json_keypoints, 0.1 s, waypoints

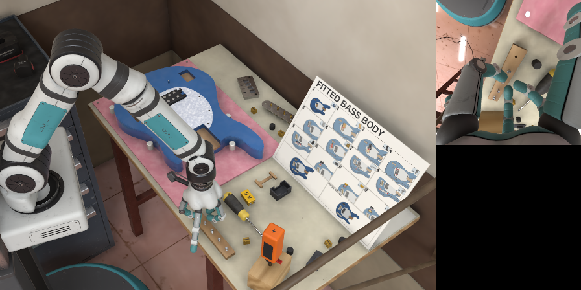R 471 -102 44, 0 0 -100, 97 -23 0, 18, tips 0 -17 132, 113 -36 129, 10 14 133, -10 14 133, -113 -37 129. Base. Camera 231 -989 1354, 21 64 -74, 94 -33 -2
{"arm": {"points": [471.5, -101.1, 164.2, 453.0, -97.2, 44.2, 490.0, -106.1, 44.2], "thumb": [0.0, -16.6, 132.3], "index": [112.5, -36.4, 129.0], "middle": [10.2, 13.9, 133.1], "ring": [-10.2, 13.9, 133.0], "little": [-112.6, -37.0, 129.1]}, "base": [0.0, 0.0, 0.000]}

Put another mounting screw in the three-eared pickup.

{"arm": {"points": [473.4, -100.8, 144.1, 454.6, -96.6, 24.2, 491.4, -105.3, 24.1], "thumb": [0.0, -16.7, 133.2], "index": [111.6, -36.3, 129.8], "middle": [10.2, 14.0, 133.1], "ring": [-10.2, 14.1, 133.0], "little": [-111.6, -36.2, 129.8]}}
